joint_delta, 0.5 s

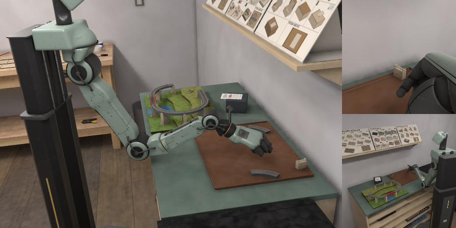R joints -3 23 97 -3 -62 45, 796 69 57, 43 40 -81, 83 -53 18, 25, tips 19 26 149, 20 87 150, 8 53 90, -13 48 80. Torso joints 580. Base. Camera 744 -1348 876, -21 88 -42, 98 20 -6

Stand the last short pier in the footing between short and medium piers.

R490584400419469603489t500508499i500492499m500500499r500500499 B500500500
